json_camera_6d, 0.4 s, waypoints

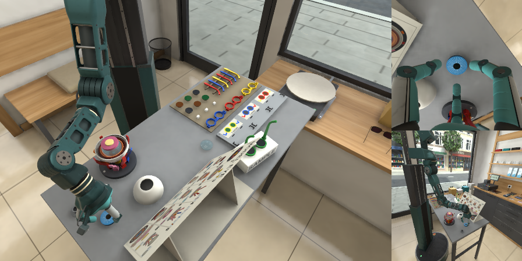R -283 256 722, -1 66 76, -88 -37 31, 62, tips 0 -42 152, 32 19 152, -33 19 152. Base. Camera 759, 1 -66 -75
{"arm": {"position": [-0.283, 0.256, 0.722], "rotation": [-0.479, 0.660, -0.578, -0.878, -0.367, 0.309], "gripper": 0.062, "thumb": [0.000, -0.042, 0.152], "index": [0.032, 0.019, 0.152], "middle": [-0.033, 0.019, 0.152]}, "base": [0.000, 0.000, 0.000]}

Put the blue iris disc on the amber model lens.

{"arm": {"position": [-0.283, 0.271, 0.740], "rotation": [-0.479, 0.660, -0.578, -0.878, -0.367, 0.309], "gripper": 0.061, "thumb": [0.000, -0.038, 0.152], "index": [0.033, 0.019, 0.152], "middle": [-0.034, 0.019, 0.152]}, "base": [0.000, 0.000, 0.000]}
